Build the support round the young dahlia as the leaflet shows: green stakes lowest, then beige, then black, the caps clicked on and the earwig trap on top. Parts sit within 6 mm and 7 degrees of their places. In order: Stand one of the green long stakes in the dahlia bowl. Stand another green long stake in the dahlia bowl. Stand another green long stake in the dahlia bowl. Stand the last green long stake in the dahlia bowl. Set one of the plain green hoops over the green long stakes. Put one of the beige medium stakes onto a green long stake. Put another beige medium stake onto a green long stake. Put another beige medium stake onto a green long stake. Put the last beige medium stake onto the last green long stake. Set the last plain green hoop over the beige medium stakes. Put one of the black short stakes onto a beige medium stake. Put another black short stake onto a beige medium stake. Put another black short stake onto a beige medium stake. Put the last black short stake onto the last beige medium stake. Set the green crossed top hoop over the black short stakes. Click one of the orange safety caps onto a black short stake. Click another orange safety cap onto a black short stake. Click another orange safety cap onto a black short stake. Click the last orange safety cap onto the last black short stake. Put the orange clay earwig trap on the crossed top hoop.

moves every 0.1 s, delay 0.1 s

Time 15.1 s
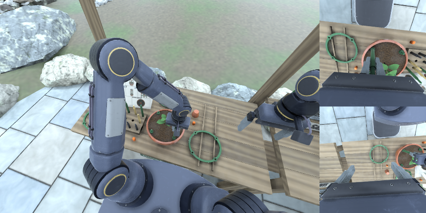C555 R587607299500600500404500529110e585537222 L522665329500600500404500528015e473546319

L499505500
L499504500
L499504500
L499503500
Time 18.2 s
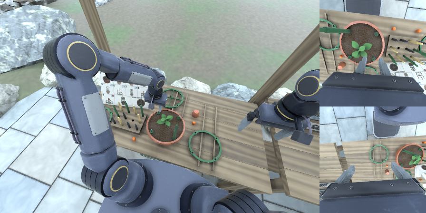C555 R587607299500600500404500529110e585537222 L493655359500600500404500529036e450544318

L458523540e484521522
L458523540
L461523538
L470525529
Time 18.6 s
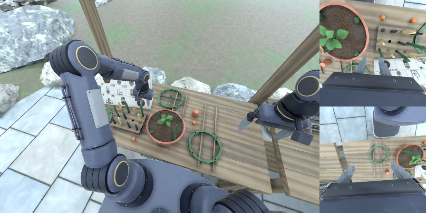C555 R587607299500600500404500529110e585537221 L475666377500600500404500529036e444553328

L480526518
L491522509
L498515502
L501507499
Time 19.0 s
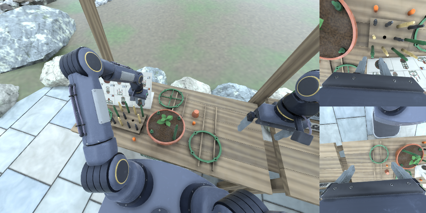C555 R587607299500600500404500529110e585537221 L468677384500600500404500529036e441562335

L500502499
hold
L500499499
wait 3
L501499499
hold
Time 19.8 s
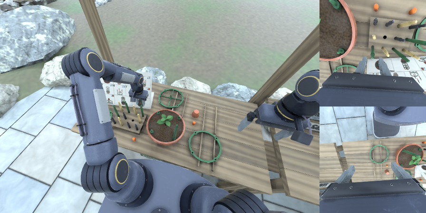C555 R587607299500600500404500529110e585537221 L468678384500600500404500529036e441563336

hold
hold
L500510499
L500521499
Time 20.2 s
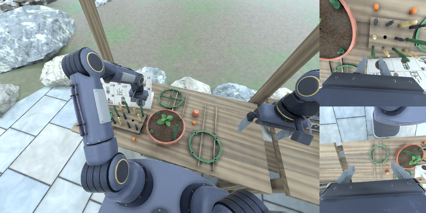C555 R587607299500600500404500529110e585537221 L468678384500600501404500529036e442563336

L500529499
L500531499
L500528498
L500521499
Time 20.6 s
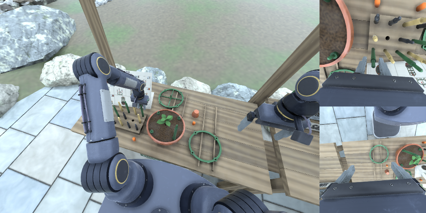C555 R587607299500600500404500529110e585537221 L468691384500600500404500529036e444570341

L500516499
L500511499
L500506499
hold
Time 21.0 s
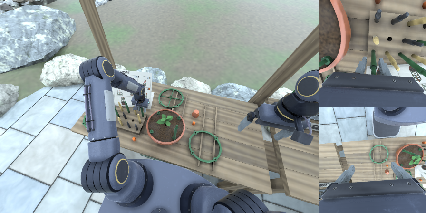C555 R587607299500600500404500529110e585537221 L468698384500600500404500529036e445576344

hold
L500499499500500500464
hold
hold
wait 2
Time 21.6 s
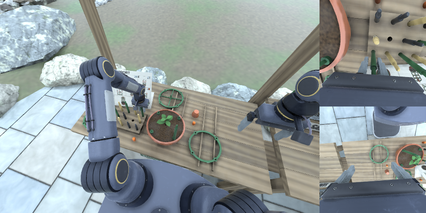C555 R587607299500600500404500529110e585537221 L468698384500600500404500529026e445576344

hold
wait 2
L500487499
L501473500
L507461502
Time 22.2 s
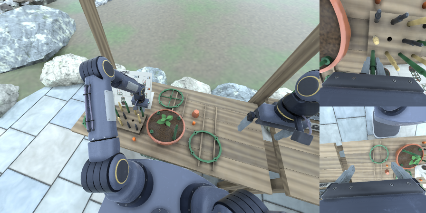C555 R587607299500600500404500529110e585537221 L468698384500600500404500529015e445575343

L517456504e501479487
L530460508
L542467513
L550474514
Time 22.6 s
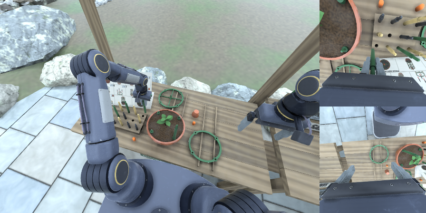C555 R587607299500600500404500529110e585537221 L476679387500600501404500529015e446566338

L552479512
L554478506
L553478496
L551478484
